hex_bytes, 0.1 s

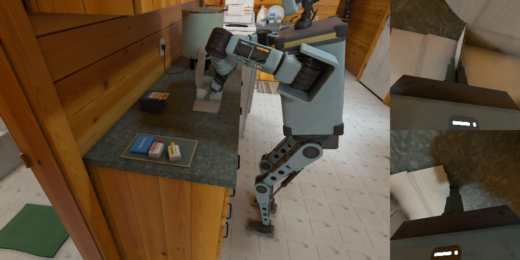R 158 549 1537, -7 100 3, 21 -1 98, 0. L 73 544 1163, -53 84 10, 20 0 98, 2. Base. Camera 564, 1 56 83, 100 -1 0

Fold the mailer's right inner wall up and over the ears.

8017F07C284F88880AFF2800800800800800800FFC800800800
